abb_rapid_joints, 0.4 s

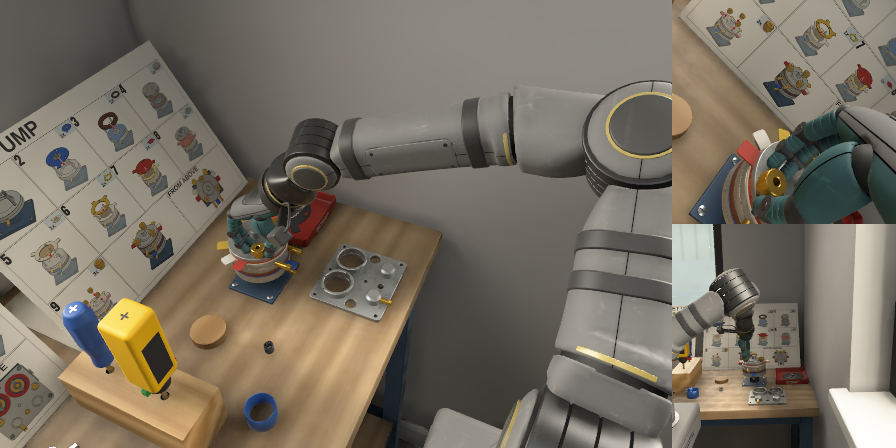R joints -84 -55 -98 112 -72 36 19, 476 -203 106, -1 -2 -100, 100 -6 -1, 22, tips 12 22 104, 20 56 105, 6 56 105. Torso joints 573. Base. Camera 143 204 638, 33 -64 -69, -90 -43 -3
MoveAbsJ [-84.3,-55.3,-98.4,111.6,-72.1,36.4,18.9], vmax, fine, tool0;
g_MoveTo 21.6;
Set_thumb [12.0,22.2,104.5];
Set_index [19.7,56.3,105.0];
Set_middle [5.7,56.4,105.3];
Set_torso [572.6];
Set_base [0.0,0.0,0.0];

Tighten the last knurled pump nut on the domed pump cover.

MoveAbsJ [-95.7,-76.8,-93.3,82.0,-44.0,70.6,-64.1], vmax, fine, tool0;
Set_thumb [13.0,22.2,104.5];
Set_index [19.7,56.2,105.0];
Set_middle [5.7,56.7,105.3];
Set_torso [573.6];
